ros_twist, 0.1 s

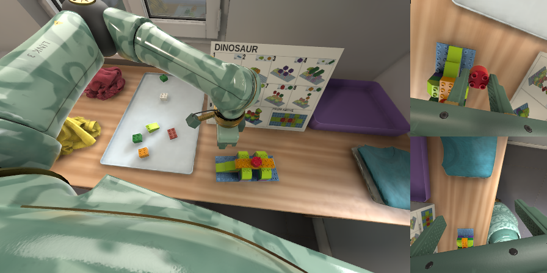R 417 -488 356, 0 0 -100, -85 -53 0, 110. L 382 31 120, 0 0 -100, 95 30 0, 30. Base. Camera 176 20 507, 46 15 -87, 31 -95 0

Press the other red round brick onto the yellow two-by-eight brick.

right_twist: {linear: {x: 0.000, y: 0.000, z: 0.000}, angular: {x: 0.00, y: 0.00, z: 0.00}}
right_gripper: {position: 0.110}
left_twist: {linear: {x: -0.078, y: -0.182, z: 0.009}, angular: {x: 0.03, y: -0.01, z: 0.04}}
left_gripper: {position: 0.000}
cmd_vel: {linear: {x: 0.000, y: 0.000}, angular: {z: 0.00}}
